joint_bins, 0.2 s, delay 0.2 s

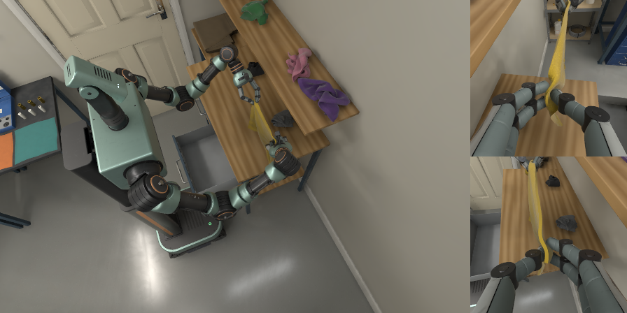R joints 34 10 97 59 -105 31, 580 -121 1137, 20 72 -66, 98 -15 14, 0, tips 0 -7 146, 12 5 147, -12 5 147. L joints 34 8 97 57 -105 31, 581 114 1137, 20 -72 -66, -98 -15 -14, 0, tips 0 10 146, 12 -7 147, -12 -5 147. Torso joints 807. Base. Camera 274 -607 2148, 11 43 -90, 93 -36 -6

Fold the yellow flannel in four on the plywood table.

128 128 128 128 128 128 0 128 128 128 128 128 128 128 128 128 128 128 128 128 128 128 0 128 128 128 128 128 128 128 128 128 128 128 128 128
